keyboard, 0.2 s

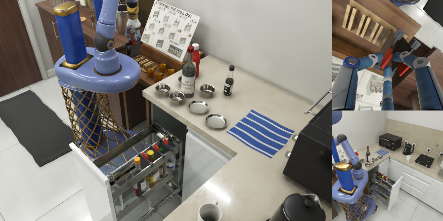R -208 900 1809, -1 100 0, -71 -1 71, 23, tips 0 -19 146, 16 10 146, -17 9 146. Base. Camera 1480, 0 65 76, 100 -1 0

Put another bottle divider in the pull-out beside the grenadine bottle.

> f4 s1 x7 thumb 0 3 0 index -2 -1 0 middle 2 -1 0
